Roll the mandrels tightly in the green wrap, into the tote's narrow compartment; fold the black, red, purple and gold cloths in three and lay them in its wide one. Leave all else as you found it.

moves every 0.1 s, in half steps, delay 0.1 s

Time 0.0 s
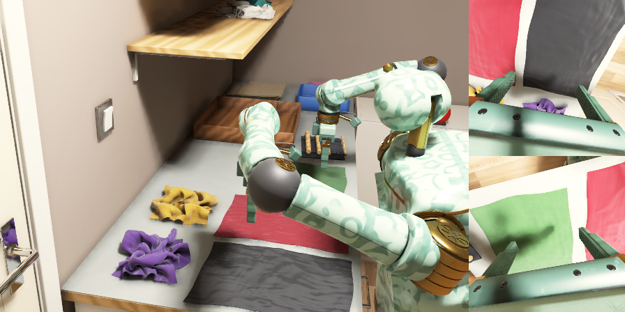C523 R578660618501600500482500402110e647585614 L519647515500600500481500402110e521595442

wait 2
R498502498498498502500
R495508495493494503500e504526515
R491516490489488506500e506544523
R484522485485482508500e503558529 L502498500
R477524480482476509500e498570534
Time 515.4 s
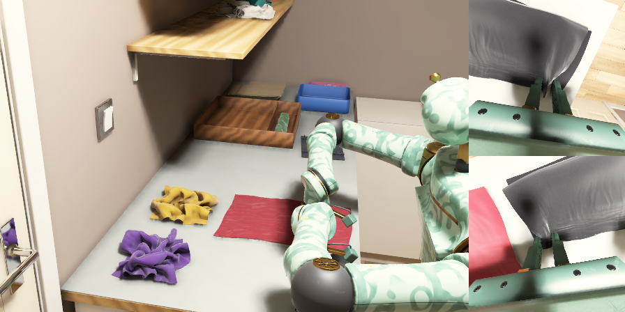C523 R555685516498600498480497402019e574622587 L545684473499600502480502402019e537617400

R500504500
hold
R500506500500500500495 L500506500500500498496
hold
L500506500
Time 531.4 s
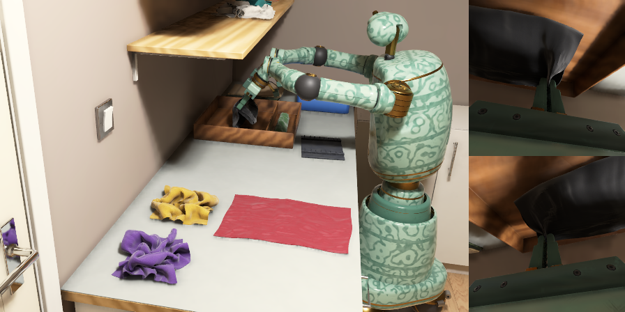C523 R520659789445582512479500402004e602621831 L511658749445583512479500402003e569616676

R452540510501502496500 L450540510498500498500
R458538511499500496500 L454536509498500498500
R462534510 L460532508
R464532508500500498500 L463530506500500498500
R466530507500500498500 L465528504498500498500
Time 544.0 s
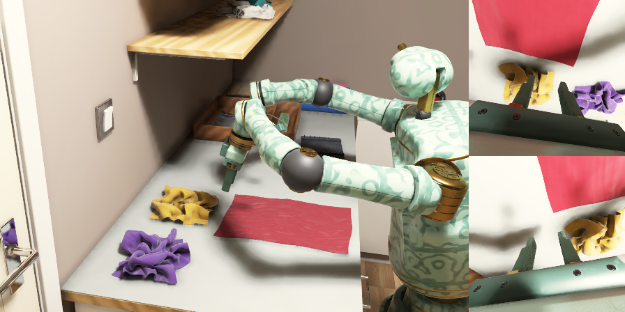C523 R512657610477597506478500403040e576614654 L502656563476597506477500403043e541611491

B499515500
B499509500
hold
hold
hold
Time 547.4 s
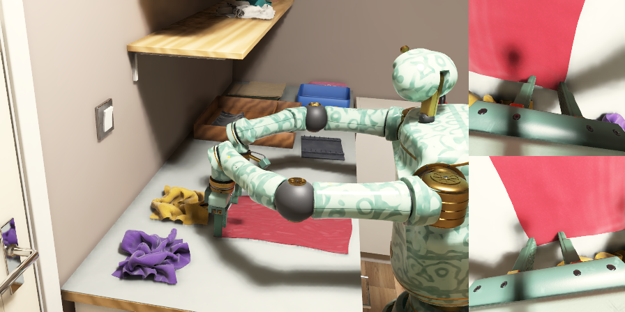C523 R509686597498600500478499403040e570630638 L498684552498600501478501403041e538627490

R500506500
hold
R500506498498500500494 L500506500500500500495
hold
R500506498500500500495 L502506500500500500494
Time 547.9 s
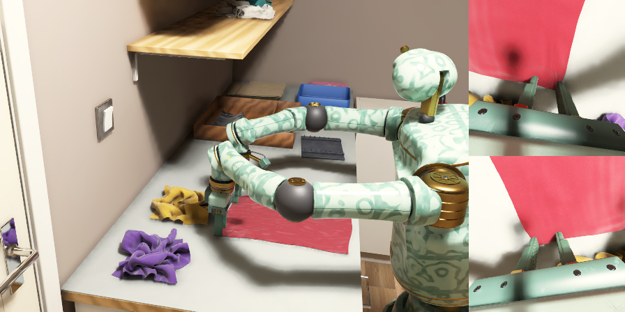C523 R509686597498600500478499403033e570630638 L498684552498600501477501403033e538627490

hold
R500506498500500500495 L500506500500500500495
hold
R500508498500500500494 L500508500500500500495
hold
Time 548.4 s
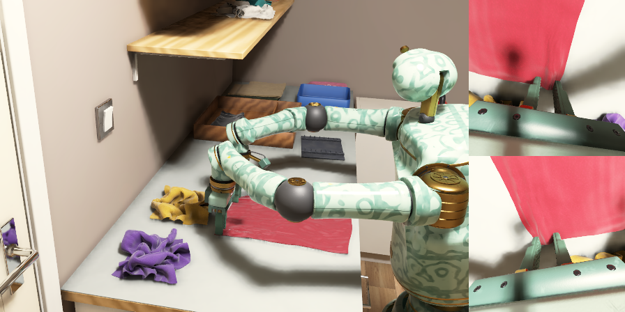C523 R509686597498600500478500403019e570630638 L498684552498600501477501403019e538627490

R500506498498500500495 L500506502500500500495
hold
R500508498500500500495 L502508502500500500495
hold
R500508500500500500497 L500506500500500498497
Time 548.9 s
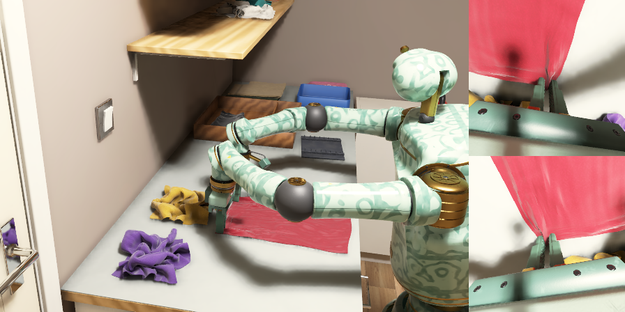C523 R509686597498600500478499402010e570630638 L498684552498600501477501403010e538627490

R500506500
R500508502500502500497 L498508498500498500497
hold
L499508496498500502500
R499508504502500498500
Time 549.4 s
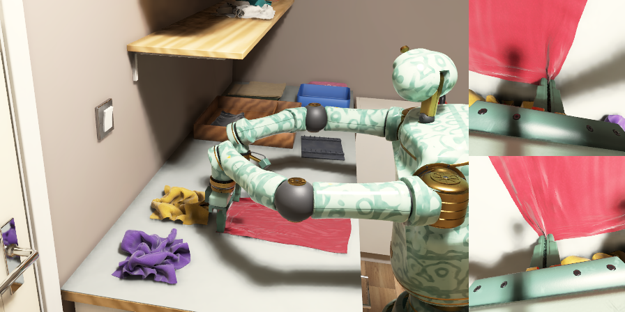C523 R509686596497600499478498403002e570630638 L498684553499600502478502402002e538627490

hold
R499508504502500500504 L499506496498500500504
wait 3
L499508496
hold
hold
R501498504502502500500 L501498496500500502500
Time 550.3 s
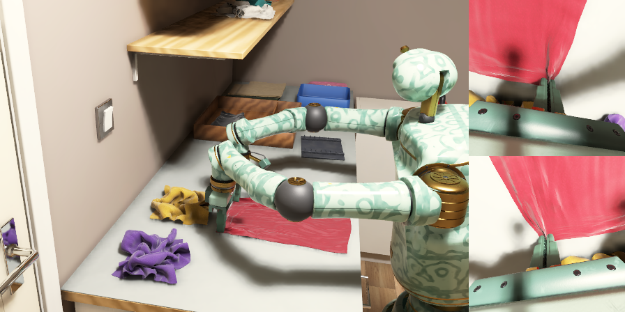C523 R509686596498600499478499402002e570630637 L498684553498600502478501403002e538627490

R504486503504502503500 L504488499499500504500
R506472501505502507500 L507474497499498506500
R510464500505502507500 L513464496499498508500
R514462498503500507500 L515460496499500508500
R516462499503500505500 L517462497499500506500
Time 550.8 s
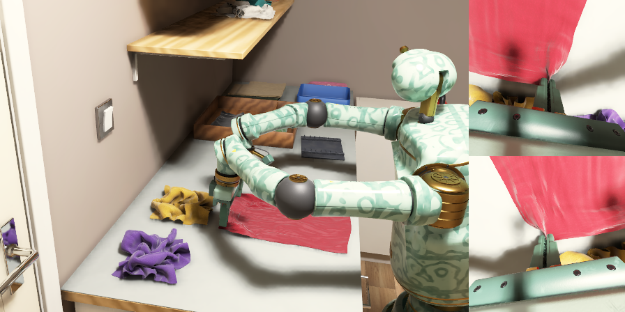C523 R511680595494600501477500403002e570627639 L500679553493600502478501402002e538624488

R523462498503500505500 L523462498499500504500
R529462497 L529464495499500504500
R539464494502500502500 L540464492
R548464492502502502500 L548466492500500502500
R554464491502502502500 L554464491
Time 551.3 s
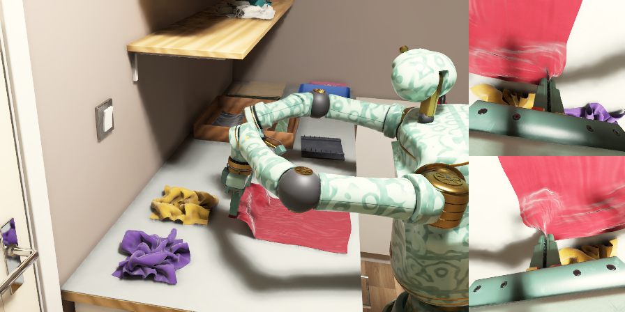C523 R518670594490599503477501403002e573620644 L508669551489599502478499402002e539617483

R557464489500500502500 L558464489502500500500
R557464489 L558464489
R554464491 L555464489500500500500
R550460490 L550460490
R548456492 L548456492
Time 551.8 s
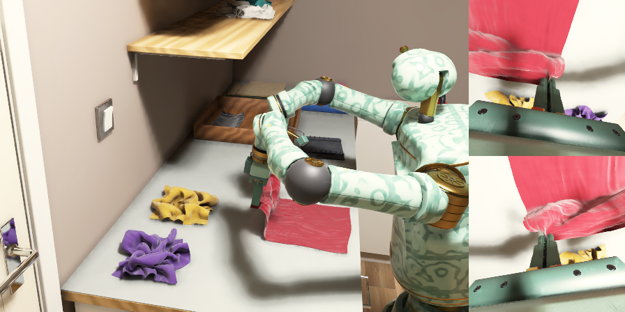C523 R532661591488599503477500403002e577611650 L522660549488599503478500403002e541609476

R548452492 L546452491
R546452491 L544450491
R544450491 L544450491
R544452491 L544452493
R546456491e518468503 L546456491
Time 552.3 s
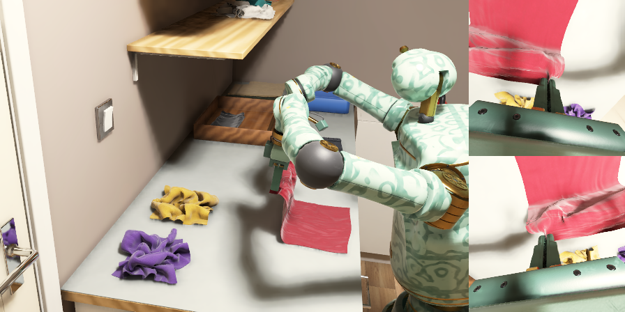C523 R543650589488599503477500403002e582600652 L533648546488599503478500403002e545598472

R546462491 L546462491
R544472491 L546474491500498498500
R546482489 L546482491
R551494488500500498500 L550494490498500498500
R553502488499500496500 L553502488499500496500
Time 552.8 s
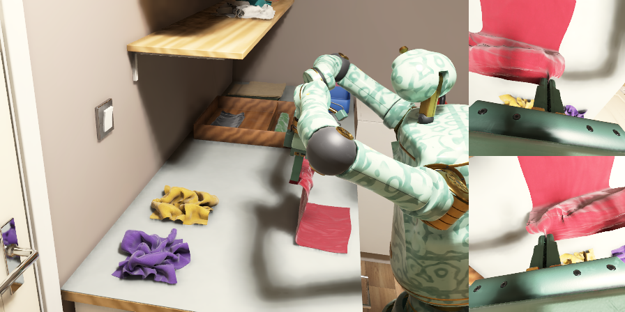C523 R557641586488599503477501403002e586592652 L546640544488599502478500402002e550590470

R553510488497500493500 L553508488499500492500
R553514488497500491500 L553512488498500489500e501500494
R551518488498500489500 L553518488497500491500e497506495
R548524490499500492500 L550524490499500492500
R548532490499500492500e490516500 L548532490499500492500
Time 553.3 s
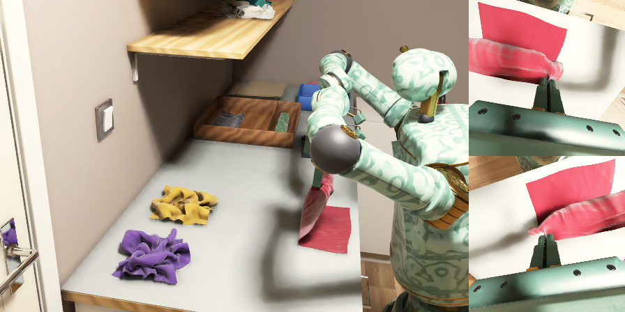C523 R570644583495600502477500403002e588590653 L560643541494600501478500402002e551589468

R549538488497500491500 L548538490497500491500
R547544487497500491500 L548542490497500491500
R544544491497500491500 L546544489497500491500
R540542490499500494500 L542542491499500492500
R536540492499500494500 L535538494499500494500
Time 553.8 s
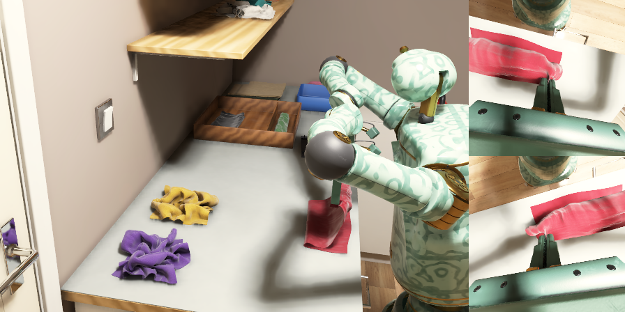C523 R581654581501600500477501403002e585594652 L571653538501600499478499402002e549592469

R527534494499500494500 L529532495499500494500
R521526497 L521526495
R511514498 L511514498
L504504499
hold
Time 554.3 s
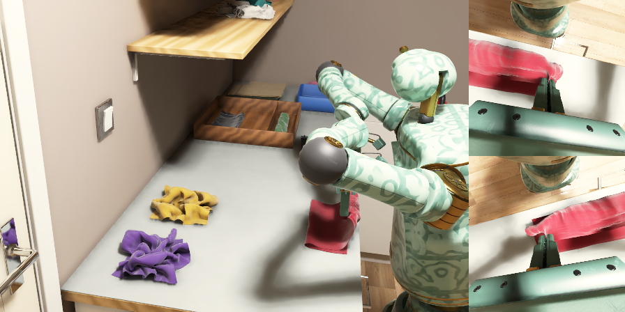C523 R588662579505600500477501403002e582598651 L577661537505600498478499402002e547596471

hold
L500498500
hold
hold
L500498500
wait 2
R489504504 L487504504
R476510508500498502500 L476510508502502502500
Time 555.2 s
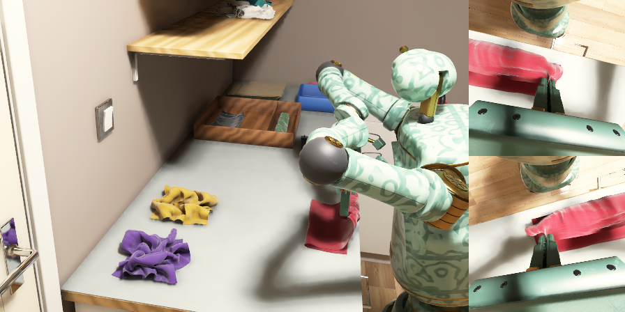C523 R588662580505600500477501403002e582598651 L577661537505600498478499402002e547596471

R466514513499498504500 L468516511501502504500
R464518512499498506500e499530516 L466518511503500507500
R466524511499500506500e496534512 L468524509e492528501
R468530509501500504500 L472530508501500504500e489532504
R468536507501500504500 L473536506501500504500e489532502
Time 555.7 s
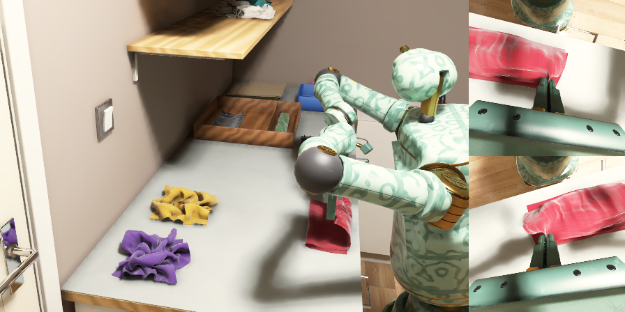C523 R579668582502600499478499402002e582605654 L569666539502600500478500403002e545601471

R470538507501500504500 L475538506501500506500e489532502
R474540508501500504500 L477538504
R475536506 L479536505
R479534507500500502500 L483534505502500500500
R483530505 L485532506
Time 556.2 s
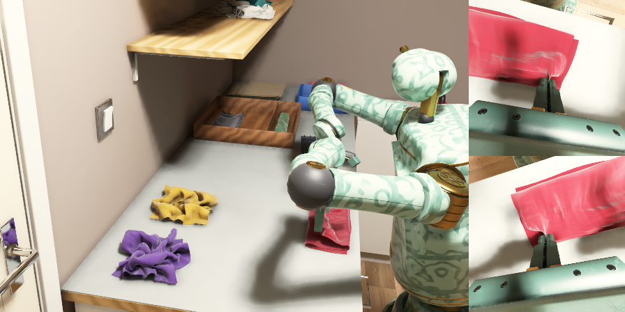C523 R571678584499600500478500402002e580613655 L562676541499600500478500402002e542610472

R487526506498500502500 L489526504502500500500
R491520505 L494518501502500500500
R495510503 L496510499
hold
hold
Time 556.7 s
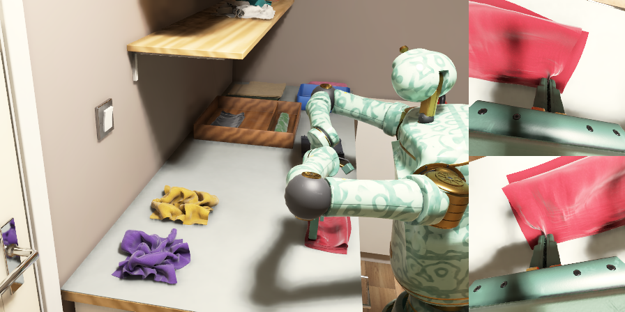C523 R568683585499600499478498402002e580619656 L559682542499600502478502402002e541615471

L502498500
R500500500
L502500500
L500502500
hold
R502502500
L502502498
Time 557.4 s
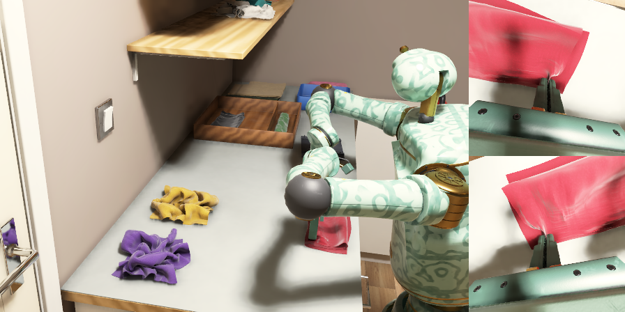C523 R568683585499600499478498402002e580619656 L559682542499600502478502402002e541615472

R502500500500500500511 L502502498500500500511
R500500502 L500500498
R500500502500500500510 L498500498500500500513
R500498502
R500498502500500500507 L498498498500500500507
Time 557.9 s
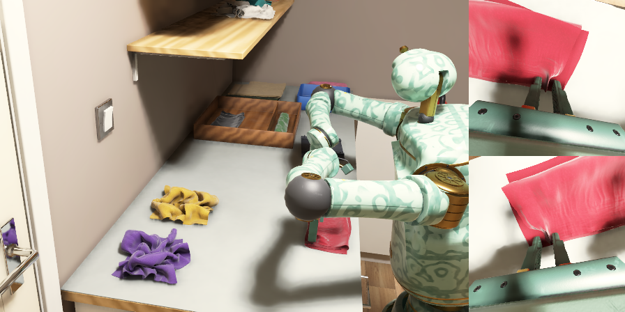C523 R568683586499600499478498402021e581619657 L559682542499600502478502402020e541615471

R499500504
R499500504500500500507 L498500498500500500507
R499500504 L498502498
R498502502500500502507 L498502498500500500507
R498502502 L498502498
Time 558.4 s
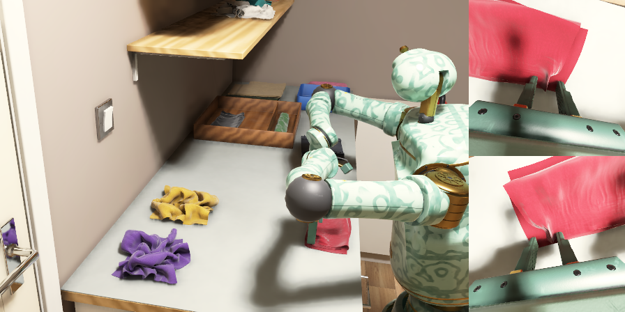C523 R568683586499600498478498402035e581619657 L559682541499600502478502402034e541616470

R499502504
L500502500
R502502500
hold
hold
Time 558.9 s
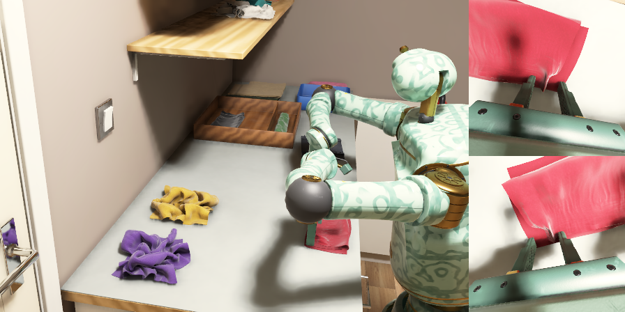C523 R567684587498600498478498402042e582620658 L558683541499600502478502402041e541616470

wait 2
R500500500 L500502500
R500504500 L500504500
R502506500 L502506498
R502506500 L502506498
R500504500 L502504500
R500506500 L502506500
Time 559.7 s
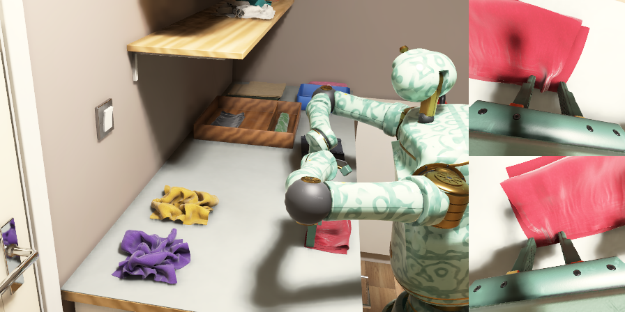C523 R567685587498600498478498402042e581621658 L558684541499600502478502402041e541617470

hold
R500506500500500500495 L500506500500500500495
hold
R500504498 L502504500
hold
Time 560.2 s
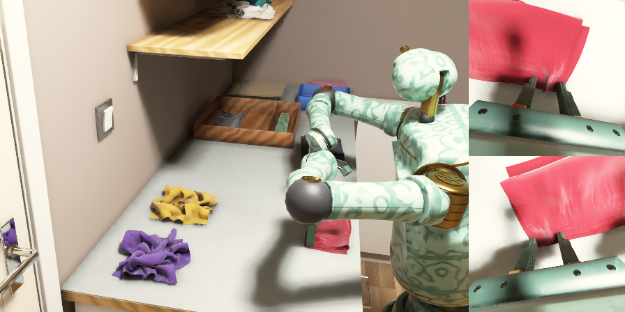C523 R567685587498600499478498402037e581621658 L558684541499600502478501402037e541617470

R500504498498500500495 L502506500502500500495
hold
R500504498500500500495 L502504500500500498495
L502504502
R500506498498500500495 L502504502500502500495
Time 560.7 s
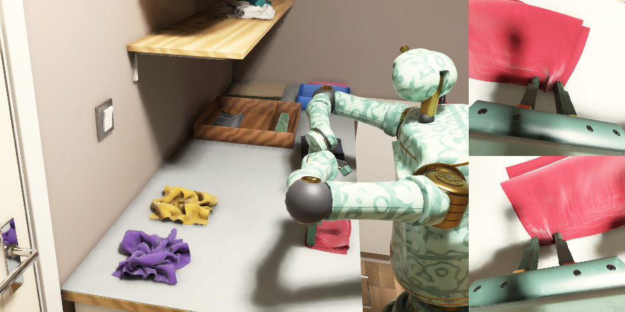C523 R567685587498600498478498402028e581621658 L558684541498600502478502402028e541617470

hold
R500504498500500500495 L500506500500500500495
hold
R500504498500500500494 L500506500500500500494
L500504500
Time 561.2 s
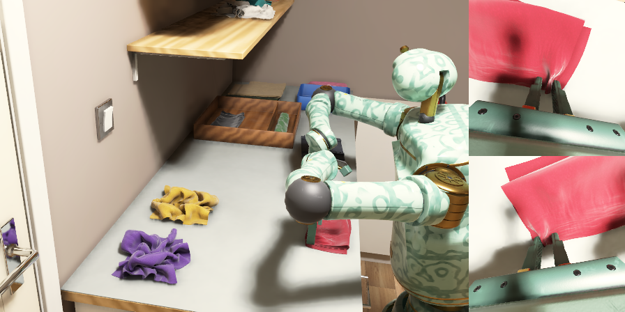C523 R567685587498600499478498402019e581621657 L558684542499600502478502403019e541617471

R500506500500500500495 L500504498500500500495
L500506498
hold
hold
R500506502500500500496 L501506496498500500496
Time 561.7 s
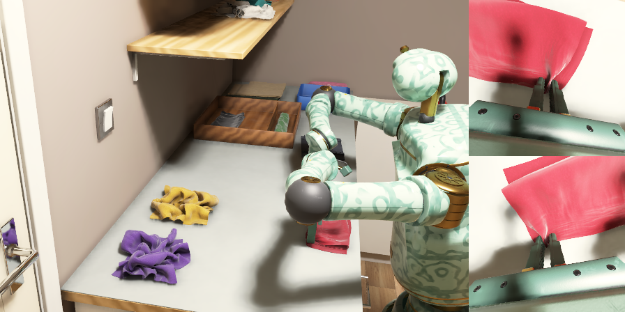C523 R567685586498600498478497402011e581621657 L558684542499600503478503403011e541617471

R500506502500500500504 L501506496498500500504
R501506504502500500504 L499506494496500499504
L499506496
R501506504504500499504 L499506496498502500504
L499506494498502502504
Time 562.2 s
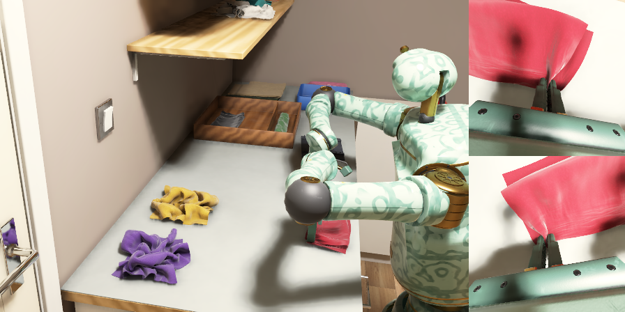C523 R567685585498600496478496402005e581622658 L558684543499600503478503402004e541617471

R501506506504500499504
hold
R501506508502500498504
hold
hold
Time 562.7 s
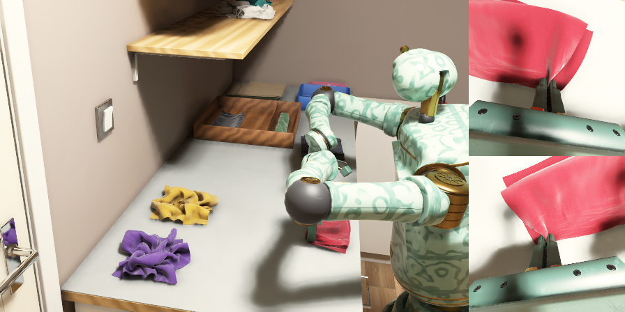C523 R567685585498600496478496403004e581622657 L558684543499600504478504403004e541618471

hold
R501500506508500501500 L499500496494500501500
R500494502510500502500 L498492498491500503500
R500484502510500502500 L498482498491500503500
R500474502510500504500 L496474499493500503500
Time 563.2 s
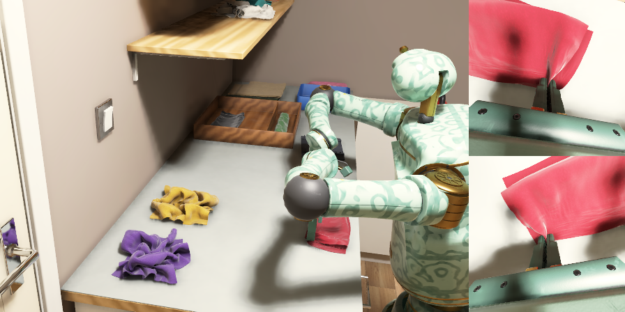C523 R567685585498600499478498402003e580620656 L558683543498600502478502403003e541616473

R498466502507500505500 L494466499495500505500
R495460503505500505500 L492460501499500506500
R491452505503500507500 L488452500501500508500
R487446506503500509500 L484446501501500508500
R481440507504500511500 L479442503500500510500
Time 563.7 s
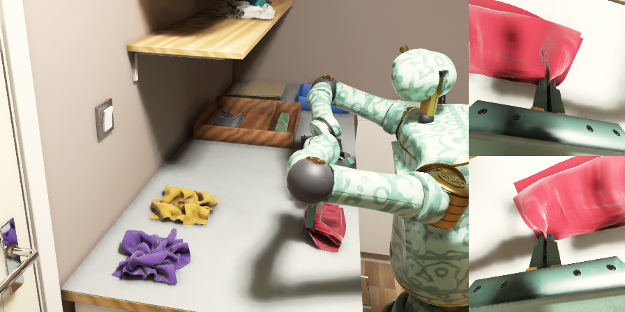C523 R565674585492600503478501402003e580611654 L556673544493600501478499402003e542608474

R479438507504500511500 L477440504500500510500
R476440508504500511500e512464500 L473442504500500512500
R474442510504500511500e512468500 L471442503502500512500
R466442511504500511500e512468500 L463444506502500514500
R457442513504500513500e514472500 L454444509502500514500
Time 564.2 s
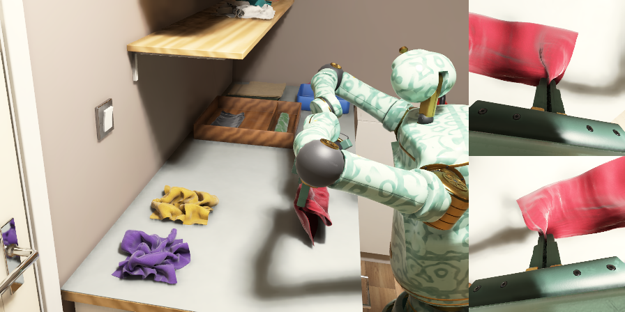C523 R558659587483598505478502402003e583601654 L549658545483599503478499402003e545598472

R446440518505502517500e510478500 L445442513501500516500
R438442520505502517500 L437442516501500518500
R436444522505500517500 L433444515503500519500
R438448520505500517500 L435450514503500517500
R446458518506500515500 L445458511502500514500e498498510
